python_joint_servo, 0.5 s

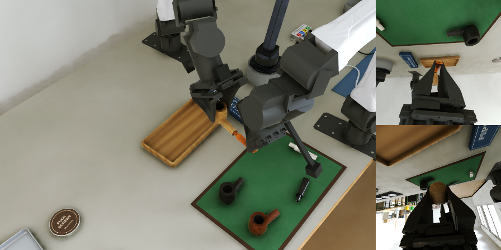R joints 54 6 105 33 78 -17, 280 40 108, 16 58 -80, -96 26 -1, 36. L joints 20 -7 116 59 59 -84, 311 155 105, -1 -54 -84, 95 -26 15, 13. Camera 782 394 772, -49 -44 -75, -63 78 -4
right.servo_j([0.939, 0.113, 1.841, 0.577, 1.359, -0.300])
right.gripper.move(0.036)
left.servo_j([0.351, -0.117, 2.024, 1.029, 1.032, -1.472])
left.gripper.move(0.013)

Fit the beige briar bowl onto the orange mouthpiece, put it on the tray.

right.servo_j([0.939, 0.113, 1.841, 0.583, 1.358, -0.303])
right.gripper.move(0.032)
left.servo_j([0.364, -0.122, 2.031, 1.018, 1.039, -1.456])
left.gripper.move(0.008)
